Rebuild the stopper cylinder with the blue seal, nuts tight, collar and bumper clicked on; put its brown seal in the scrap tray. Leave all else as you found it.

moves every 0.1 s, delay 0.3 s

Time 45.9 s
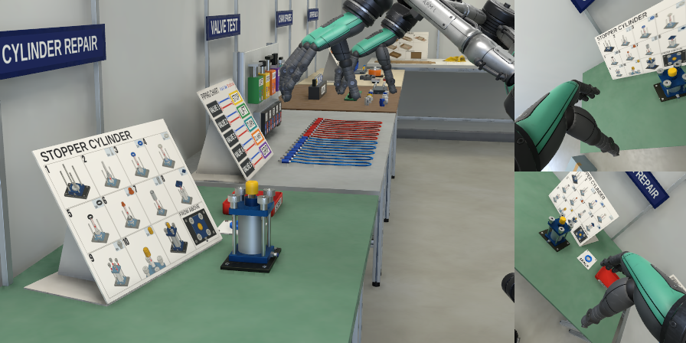C513 R563551676500600500400500492096t515488623i521606624m504606625r487607622l472604602e650515736 L529540570500600500600500507096t515512623i521394624m504394625r487393622l472396602e606535520

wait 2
Li501500500r500511501l500502501
Li502500500m501500500r500542494l502524507
Li502500500m502500500r502564467l506554496
Lr503551448l507561468
Ll504538454
Ll502511463
Ll500500484
Lr500500495l501500494
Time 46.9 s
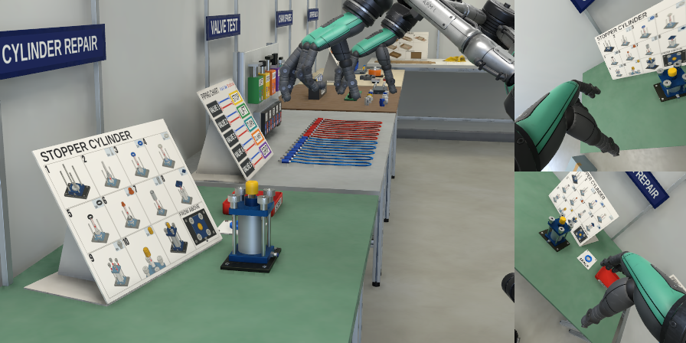C513 R563551676500600500400500492096t515488623i521606624m504606625r487607622l472604602e650515736 L529540570500600500600500507096t515512623i523394624m506394625r489457591l477450598e606535520

Rm500498500 Ll500500498
Ri498500500m500481499r500489501l500498501 Lr500499497
Ri496500500m500456485r500458494l502476507
Ri495500500m502445462r502437467l506446496
Rm502458456r503449447l507439468
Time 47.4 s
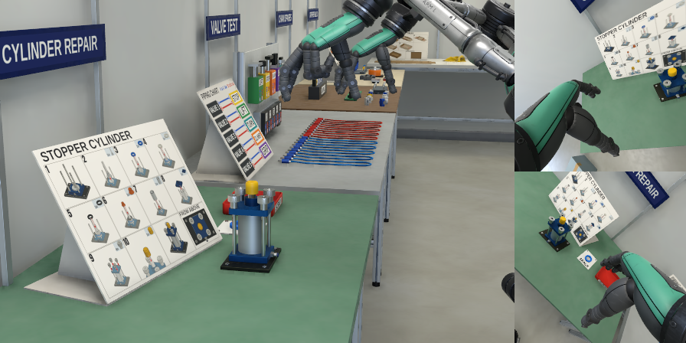C513 R563551676500600500400500492096t515488623i521606624m504606625r487607622l472604602e650515736 L529540570500600500600500507096t515512623i523394624m506394625r490460567l479461560e606535520

Ri498500500m502482469r502476456l505461455
Rl501489465
Rm500499494r500500496l500501483
Ri500499500m500500495r500501495 Li501502501
R500496500t500506501i500494501r500501496l501500497 L500499500t500494501i501509501m500506500
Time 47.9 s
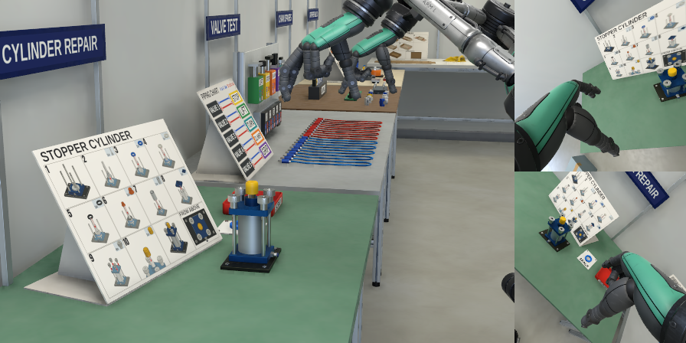C513 R564551676500600500400500492071t515488623i516604624m506544582r490540574l479538577e650515736 L529540570500600500600500507096t515512623i523394624m506394625r490459567l479461560e606535520

R500491500t500511501i500489501 Lt500489501i500514501m500512500
R501491500t500512501i500485501 Lt500489501i500512500m500512500
Rt500513500i500486500 Lt500488500i500510500m500512500
R500499500t500513500i500487500 Lt500487500i500511500m500512500
Rt500513500i500487500 Lt500487500i500512500m500512500
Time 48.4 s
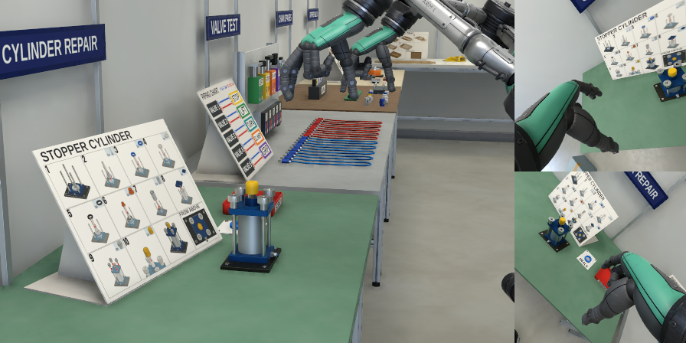C513 R563549677500600500400500492063t515494624i516599625m506544574r490540566l479539560e650514735 L529540570500600500600500507090t515506624i524404626m506400625r490459567l479461560e605534520

Rt500513500i500488500 Lt500487500i500511500m500512500
Rt500511500i500495500 Lt500490500i500505500m500510500
Rt500499500 Lt500497500i500504500m500505500
R500500502500501500500t501510499i501487498m500500499r500500498l500500499 Lt500498500m500503500
R500501507499502500500t499500500i499498500m501500500r500500499 Lt500497499i500504499m500503499r500500499
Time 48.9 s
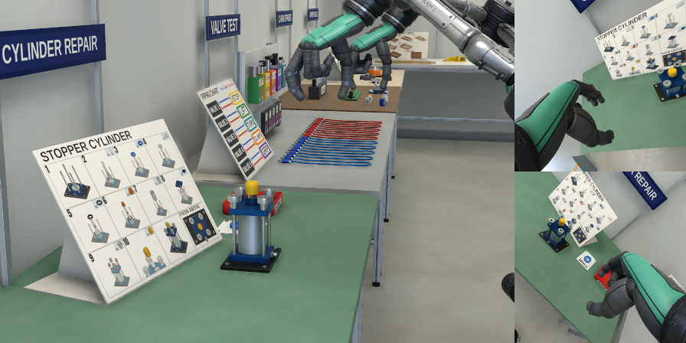C513 R564548677500600500400500492032t515513624i516577625m506544574r490540566l479539560e650514735 L529540570500600500600500507052t515487624i524421626m506419625r490459567l479461560e605534520

R500501512499503501500t500503500i500498500m501500500e506508504 Lt501482496i499510498m500509497r500500497l500500498
R500502515499504501500i499505501m500500501r500500501l500500501e508508504 Lt500497500i500502500m500502500r500500499l501500500
R500504517498504500500e507511505 Lt500503501i500497501m501498501r500500501
R500506519498505500500e507515506 Ll500500501
R499507519498505501500e507518506
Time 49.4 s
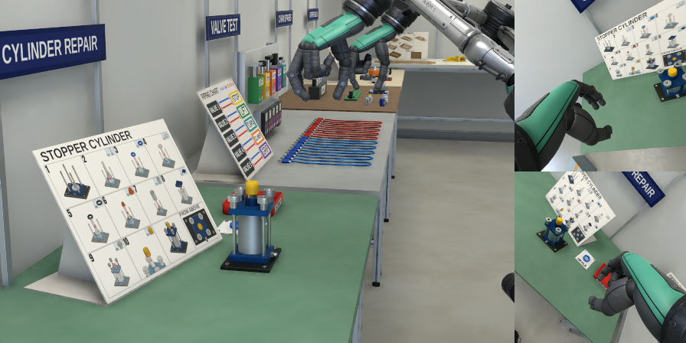C513 R563548679500600499400500495022t515520624i515571625m507544574r490540565l479539559e651516736 L529540570500600500600500507035t515478623i523429625m506428624r490459566l479461559e605535520

R499510516498505500500e503519505 Lm500499500
R498511513497504499500e501520505
R498512510497503499500e498522504
R497514505498501500500e495523503
R496514500499500500500e491522502
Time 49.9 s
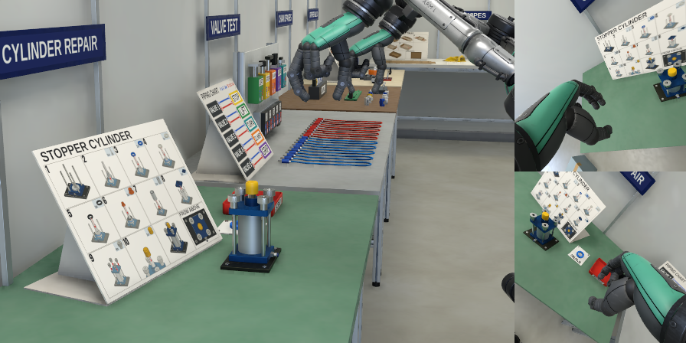C513 R563552688499600495400499503023t515520624i515573625m506544575r490540566l478539560e654525739 L529540570500600500600500507039t515480624i523426626m507426625r490459566l479461560e605535520

R494513495499499499500e487520501
R493512490500497499500
R493511487501496500500e483517498
R493509485502496500500e483511497 Le499499500
R493507485503496500500e482506497 Le499500500
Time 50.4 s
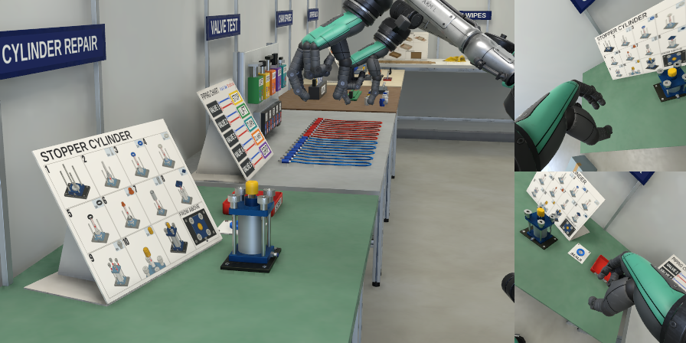C513 R560559690500600490400500505023t515520624i515573625m506544575r490540566l478539560e651536741 L529540570500600500600500507040t515481624i523426626m507426625r490459566l478461560e605535520

R494504485503496500500e483504497
R495504486504497500500e484504497
R495502487504497501500e487501497
R496501490503497501500e491498498
R498501493502498500500e493498498
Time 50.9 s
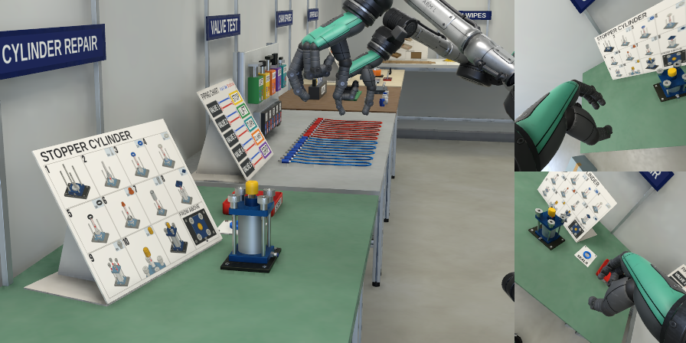C513 R557563682501600494400501498023t515520624i515573625m506544575r490540566l478539560e642542739 L529540570500600500600500507040t515481624i523426626m507426625r490459566l478461560e605535520

R499500496502499500500
hold
R500500499
hold
hold
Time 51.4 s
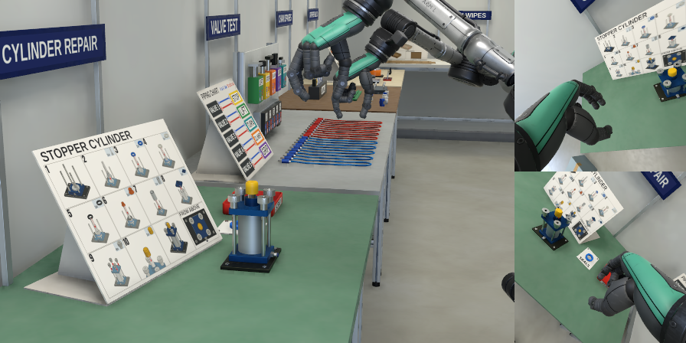C513 R555564677500600500400500493023t515520624i515573625m506544575r490540566l478539560e636542738 L529540570500600500600500507040t515481624i523426626m507426625r490459566l478461560e605535520

hold
B501500499
B506499495
B512498490
B519497485
B524496481
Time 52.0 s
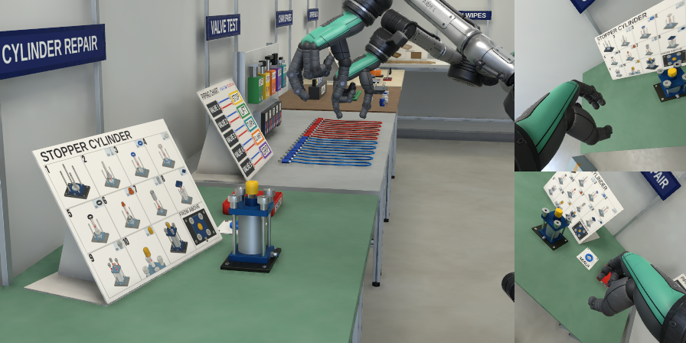C513 R555564677500600500400500494023t515520624i515573625m506544575r490540566l478539560e636542738 L529540570500600500600500507040t515481624i523426626m507426625r490459566l478461560e605535520

B529495477
B533494473
B536493471
B538493470
B539493469
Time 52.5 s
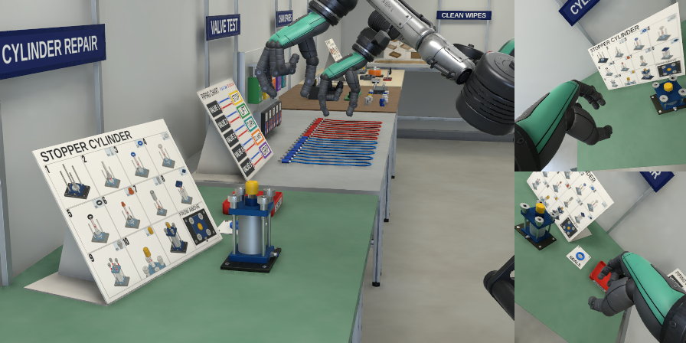C513 R548564685500600500400500499023t515520624i515573625m506544575r490540566l478539560e633542741 L516540580500600500600500501040t515481624i523426626m507426625r490459566l478461560e589535526

B539493469
B537493470
B534494473
B530494476
B525495479
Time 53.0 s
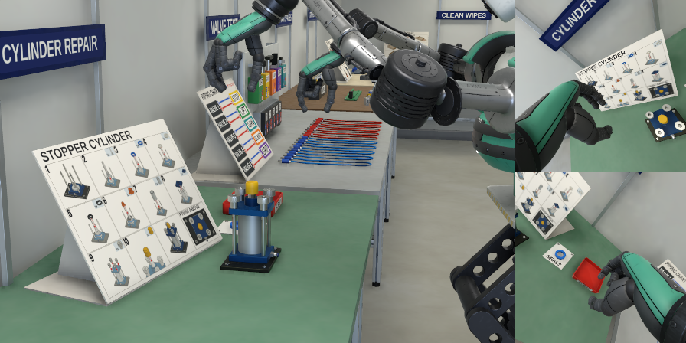C513 R536564702500600500401500511023t515520624i515573625m506544575r490540566l478539560e627542747 L492540601500600500599500490040t515481624i523426626m507426625r490459566l478461560e559535538

B519497484
B513498489
R502498498 B507499494
hold
hold
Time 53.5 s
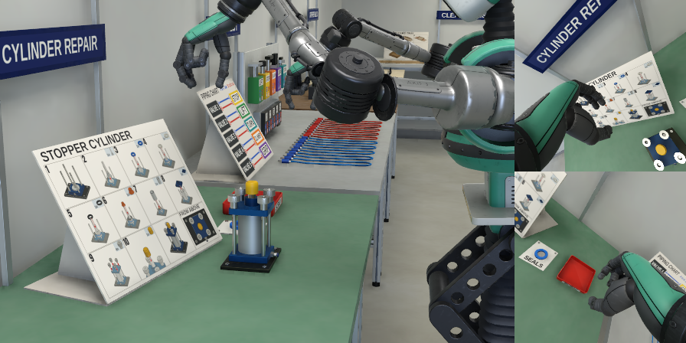C513 R529564716500600500402500519023t515520624i515573625m506544575r490540566l478539560e624542752 L476540619500600499598500481040t515481624i523426626m507426625r490459566l478461560e538535550

hold
hold
hold
R499501500 L499501500
R500507500e497512500 L500507500e496520508
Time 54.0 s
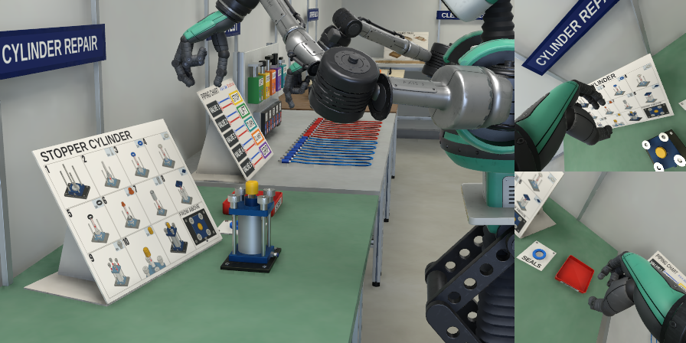C513 R529564716500600500402500520023t515520624i515573625m506544575r490540566l478539560e623542753 L475540620500600500598500480040t515481624i523426626m507426625r490459566l478461560e536534552

R500515499e494526500 L500515500e492539515
R500521500500500499500e493533500 L499523501500500499500e491547518
R499518500e492532500 L499520500e492543518
R500511500e493527500 L500511500e493533518
Re494518499 L502502500e496519515
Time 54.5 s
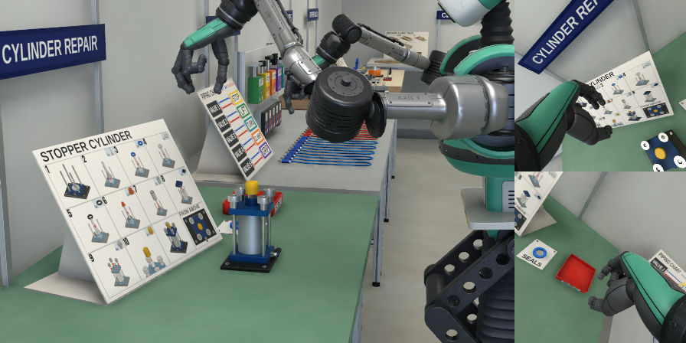C513 R529567716500600500402500520023t515520624i515573625m506544575r490540566l478539560e622547753 L475543620500600500598500480040t515481624i523426626m507426625r490459566l478461560e534543555

L503497499e499507508
R501497500
hold
hold
R500506499500499501500 L506512501e502503489
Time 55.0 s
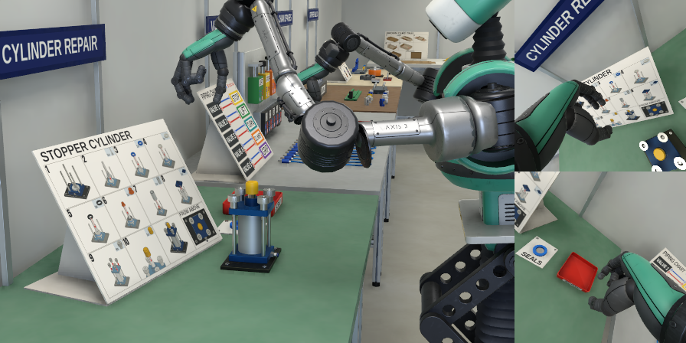C513 R529572716501600500402501520023t515520624i515573625m506544575r490540566l478539560e619559753 L475548620500600500598500480040t515481624i523426626m507426625r490459566l478461560e531557562

R502510497 L515523502e504506479
R503507497 L522531502e506511475
L525535502e507518479
L525537503500500500500
R500501501 L525538503
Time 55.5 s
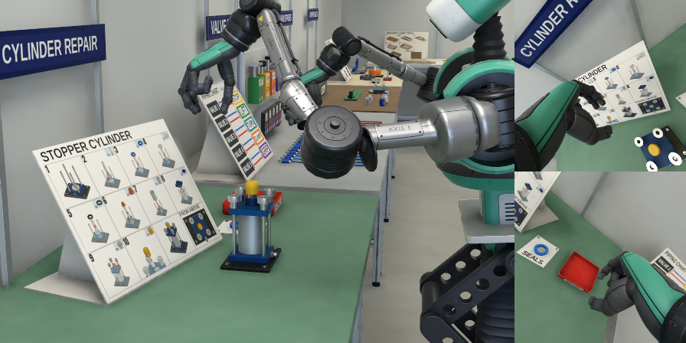C513 R529575716500600500402500519023t515520624i515573625m506544575r490540566l478539560e621558753 L479555621500600499598500480040t515481624i523426626m507426625r490459566l478461560e532559558

R500501501 L525537503
L524535503
L520528502
L515521502
L508512501
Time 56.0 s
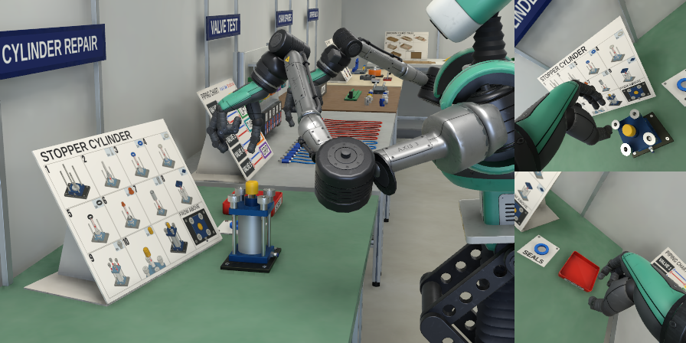C513 R529575716500600500402500519023t515520624i515573625m506544575r490540566l478539560e622558753 L492573622499600500598501480040t515481624i523426626m507426625r490459566l478461560e537570549

R500501500
L500500500500500500500
hold
L501501500t500498500i500502500m500502500
L501508500t500493499i500504499m500503499r500500499l500500499
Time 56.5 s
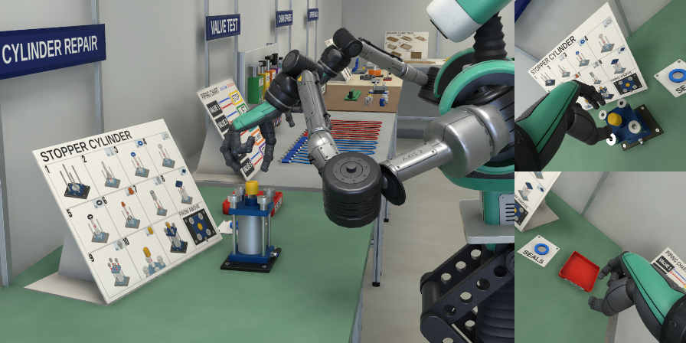C513 R529575716500600500402500519023t515520624i515573625m506544575r490540566l478539560e622558753 L498582623500600500598500480040t515481624i523426626m507426625r490459566l478461560e540576546

L501516501t500498500i500502500m500502500l501500500
L501518501501500500500
L501516500
L501515500
L501513500t500501500
L500508500
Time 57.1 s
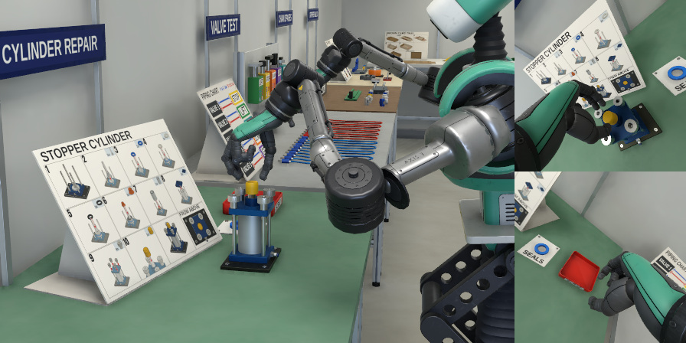C513 R529576716500600500402500519023t515520624i515573625m506544575r490540566l478539560e622558753 L499588623500600500598500480034t515477624i523428625m507428625r490459566l479461560e542578545

hold
hold
hold
Lt500495500i500506500m500505500
Lt500489500i500512500m500511500
